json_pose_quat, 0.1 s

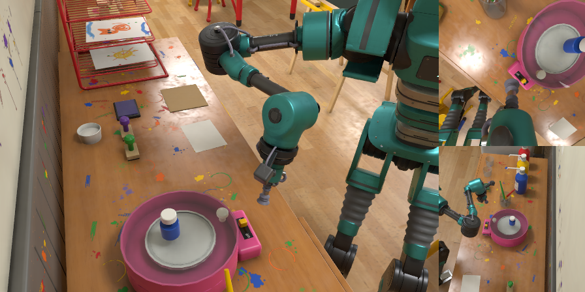R 392 -269 196, 27 -6 -96, 27 -95 14, 40. Camera 876 -131 730, -70 -34 -63, -43 90 0
{"arm": {"position": [0.392, -0.269, 0.196], "rotation": [0.051, 0.980, 0.144, 0.130], "gripper": 0.040}}

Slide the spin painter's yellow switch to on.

{"done": true}
